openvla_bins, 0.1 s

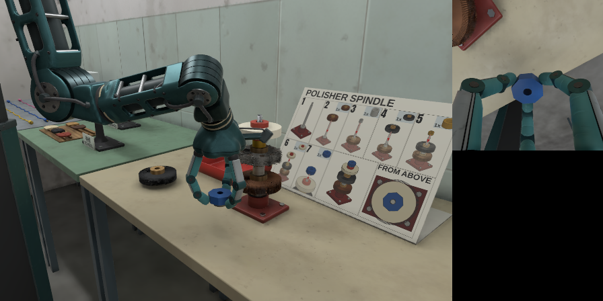R -11 91 651, 1 95 31, -36 29 -89, 40, tips 0 -28 152, 24 14 152, -25 14 152. Base. Camera 389, -1 -95 -31

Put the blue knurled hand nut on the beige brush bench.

128 143 133 128 128 128 44 128 128 128 128 128 128 128 128 128 128 128 128
